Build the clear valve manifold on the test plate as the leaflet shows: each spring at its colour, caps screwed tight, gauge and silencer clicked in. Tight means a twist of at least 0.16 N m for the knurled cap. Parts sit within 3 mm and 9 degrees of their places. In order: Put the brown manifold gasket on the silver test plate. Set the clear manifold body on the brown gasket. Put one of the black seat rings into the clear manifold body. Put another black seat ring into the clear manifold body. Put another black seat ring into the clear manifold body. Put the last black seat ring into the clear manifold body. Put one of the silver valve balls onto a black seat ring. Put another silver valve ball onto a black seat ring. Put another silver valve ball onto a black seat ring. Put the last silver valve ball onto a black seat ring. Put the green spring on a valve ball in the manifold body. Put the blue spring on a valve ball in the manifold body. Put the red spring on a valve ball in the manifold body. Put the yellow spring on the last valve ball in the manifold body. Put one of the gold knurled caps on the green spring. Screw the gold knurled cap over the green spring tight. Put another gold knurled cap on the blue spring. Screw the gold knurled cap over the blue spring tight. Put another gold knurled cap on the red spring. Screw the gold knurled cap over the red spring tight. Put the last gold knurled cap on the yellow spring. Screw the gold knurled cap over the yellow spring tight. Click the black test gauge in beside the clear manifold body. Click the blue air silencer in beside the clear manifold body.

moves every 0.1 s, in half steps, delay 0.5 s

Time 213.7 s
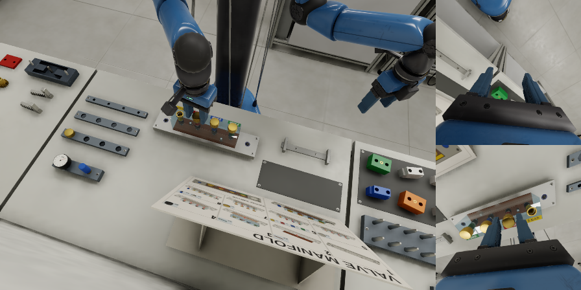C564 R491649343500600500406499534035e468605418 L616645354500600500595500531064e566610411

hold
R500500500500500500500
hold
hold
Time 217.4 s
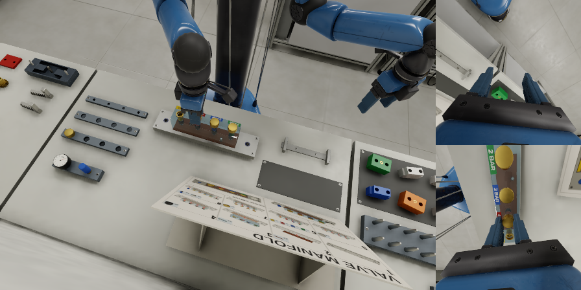C564 R491650343500600500473500404025e468605418 L616645353500600500595500531064e566610411

hold
hold
hold
R500498500500492500500
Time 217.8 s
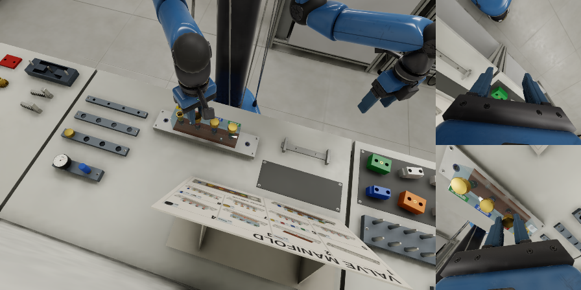C564 R491650343500600500414500449025e468605418 L616645354500600500595500531064e566610411

R500498500500454500500
R500498500498414501500
R500500500498394501500
R501500502500390500500
R501500502500392500500
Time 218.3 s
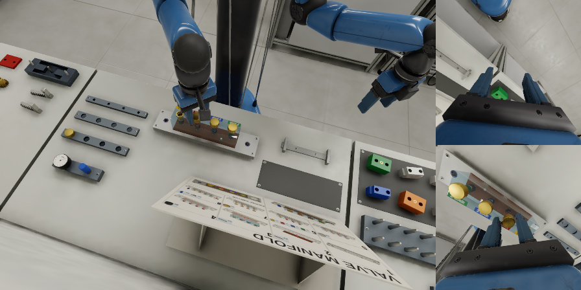C564 R491650343500600500412500452035e468605418 L616645354500600500595500531064e566610411

R500500500500392500500
R500500500500390500500
R500500500500390500500
R500500500501392502500
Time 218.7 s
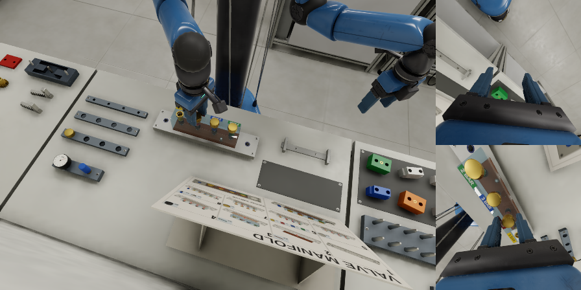C564 R491650343500600499450499413035e468605418 L616645354500600500595500531064e566610411

R500500500501392502500
R500498500500390500500
R498498501500390500500
R498500501500390500500
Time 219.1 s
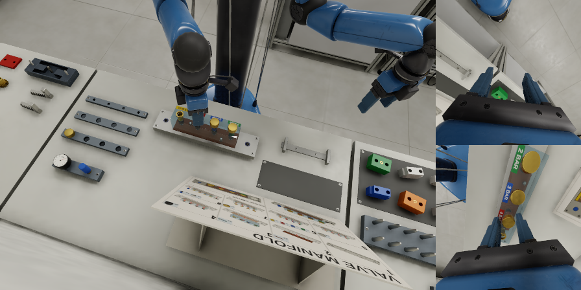C564 R491650343500600500530499405035e468605418 L616645354500600500595500531064e566610411

R501500502500392500500
R501500502500392500500
R500500500500392500500
R500500500501390502500
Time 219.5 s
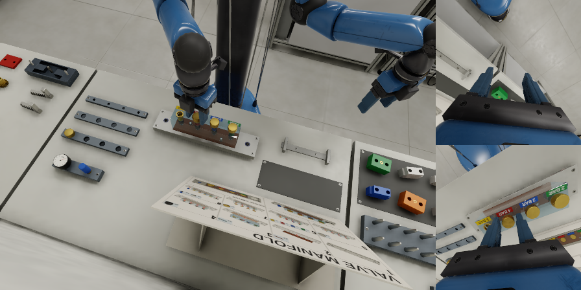C564 R492650343500600500591500458035e468605418 L616645354500600500595500531064e566610411

R500498500501390502500
R500498500500392500500
R500500500500392500500
R500500500500390500500
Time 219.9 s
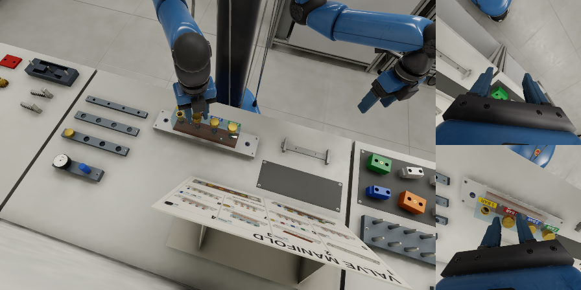C564 R491650343500600500592500539035e468605418 L616645354500600500595500531064e566610411

R500500500500390500500
R500500500500392500500
R500500500500392500500
R500498500500390500500
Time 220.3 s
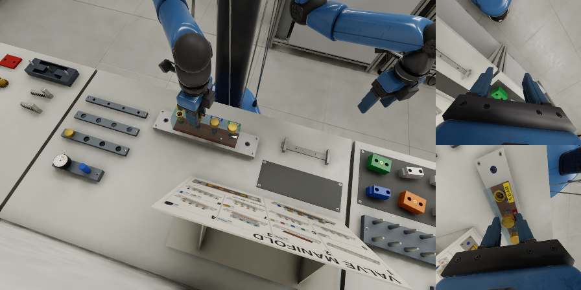C564 R491650343500600500533500594035e468605418 L616645354500600500595500531064e566610411

R500498500500390500500
R500500500500392500500
R500500500500398500500
R500500500500436500500
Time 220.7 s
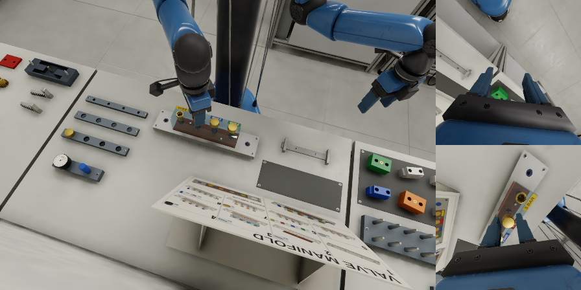C564 R491650343500600500452500588035e468605418 L616645354500600500595500531064e566610411

hold
hold
R500498500500500500466
hold
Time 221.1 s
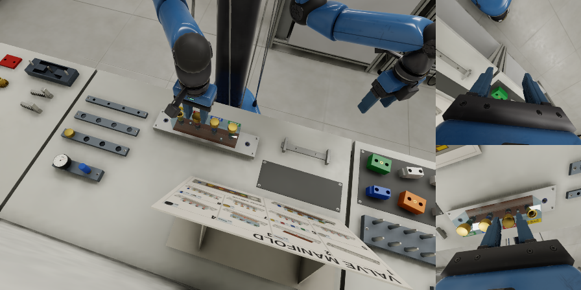C564 R491650343500600500403500524035e468605418 L616645354500600500595500531064e566610411

hold
hold
hold
hold
hold
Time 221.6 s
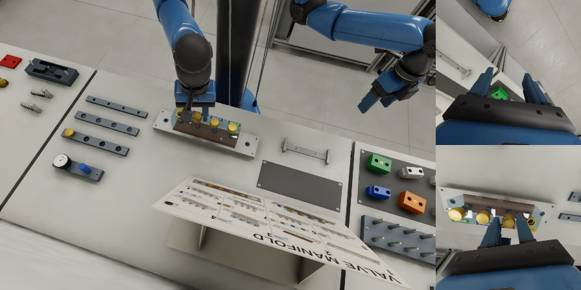C564 R491650343500600500400500496035e468605418 L616645354500600500595500531064e566610411

hold
R501500502500546500500
R501500502500592500500
R501500502500608500500
R501500502500610500500
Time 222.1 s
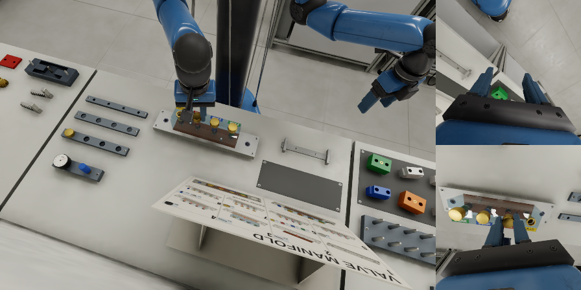C564 R491650343500600500400500496024e468605418 L616645354500600500595500531064e566610411

R501500502500610500500
R501500502500608500500
R501500502500608500500
R501500502500610500500
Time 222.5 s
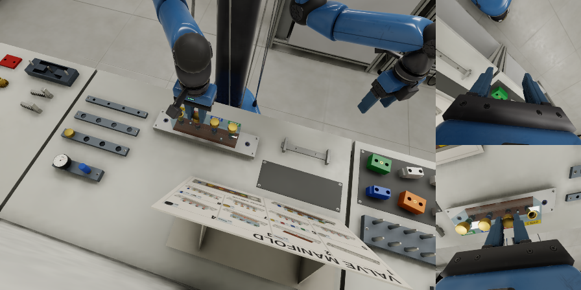C564 R491650343500600500408500539024e468605418 L616645353500600500595500531064e566610411

R501500502500610500500
R501500502500608500500
R500500500500610500500
R500500500500610500500
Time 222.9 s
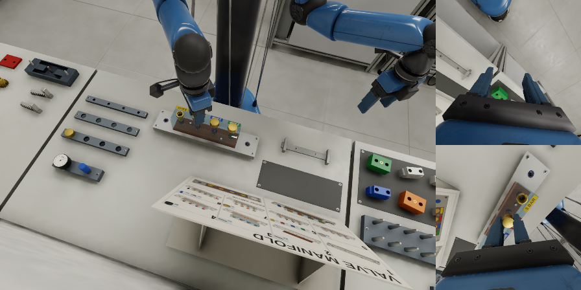C564 R491650343500600500467500594024e468605418 L616645353500600500595500531064e566610411

R501500502500610500500
R500500500500608500500
R500500500500608500500
R500500500500610500500
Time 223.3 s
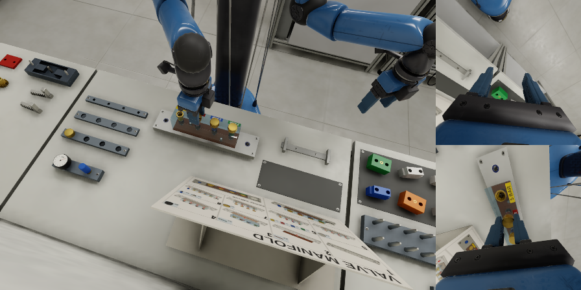C564 R491650343500600500548500588024e468605418 L616645353500600500595500531064e566610411

R500500500500610500500
R500500500500610500500
R500500500500608500500
R500500500500608500500
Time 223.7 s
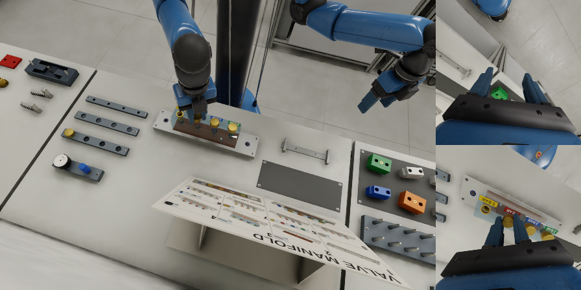C564 R491650343500600500597500524024e468605418 L616645354500600500595500531064e566610411

R500500500500610500500
R500500500500610500500
R500500500500608500500
R500500500500608500500
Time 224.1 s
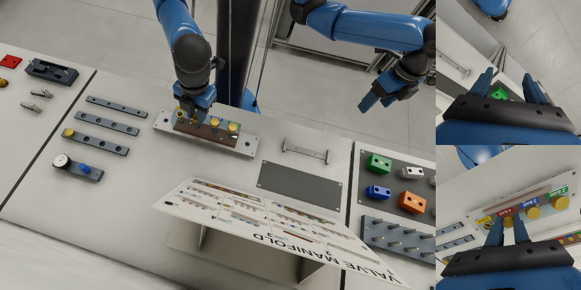C564 R491650343500600500583500444024e468605418 L616645354500600500595500531064e566610411

R500500500500610500500
R500500500500610500500
R501500502500608500500
R501500502500602500510
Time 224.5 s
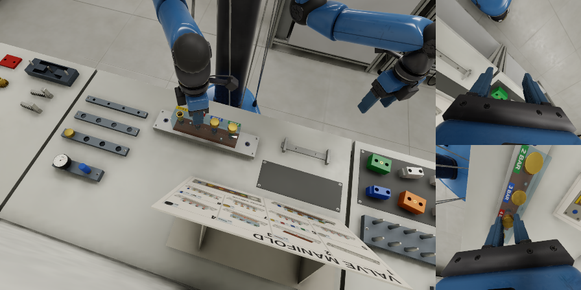C564 R491650343500600500514500401024e468605418 L616645354500600500595500531064e566610411

R501500502500564500500
hold
hold
hold
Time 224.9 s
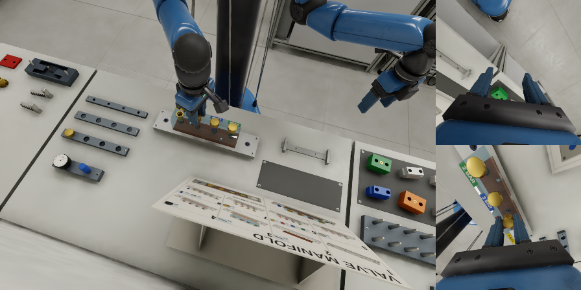C564 R491650343500600500436500423024e468605418 L616645354500600500595500531064e566610411

R500500500500500500500
R498500499500492500500
R498500499500454500500
R500498500500414500500
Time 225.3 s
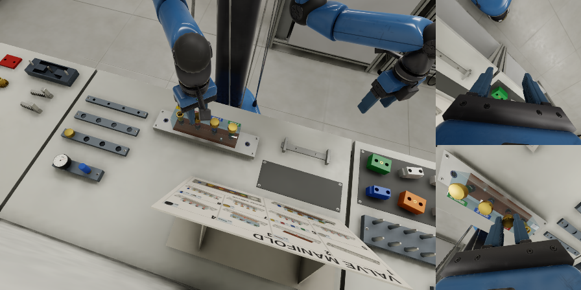C564 R491650343500600500412500452028e468605418 L616645353500600500595500531064e566610411

R500498500500396500500
R500500500500392500500
R500500500500392500500
R501500502500392500500
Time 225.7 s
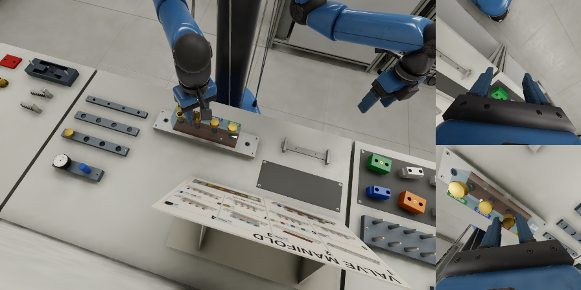C564 R491650343500600500416500446034e468605418 L616645354500600500595500531064e566610411

R500498500500392500500
R500500500500392500500
R500500500500392500500
R501500502500392500500
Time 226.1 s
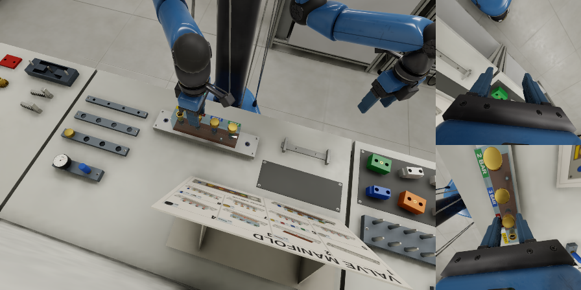C564 R491650343500600500478500402034e468605418 L616645354500600500595500531064e566610411

R500498500500392500500
R500500500501392502500
R500500500501394502500
R500500500500392500500
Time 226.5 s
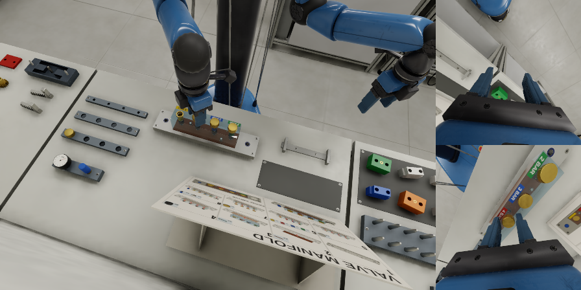C564 R491650343500600500557500418034e468605418 L616645354500600500595500531064e566610411

R500498500500392500500
R500498500500392500500
R500500500500392500500
R500500500500392500500
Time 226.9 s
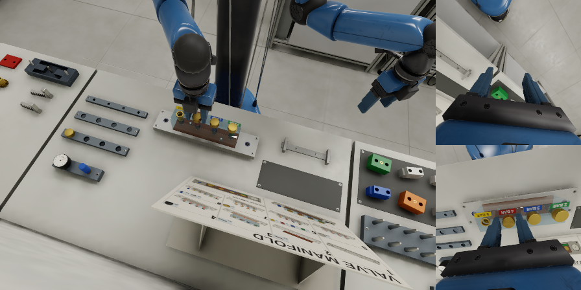C564 R491650343500600500599500486034e468605418 L616645354500600500595500531064e566610411

R501500502500392500500
R500500500500392500500
R500500500500392500500
R500498500500392500500
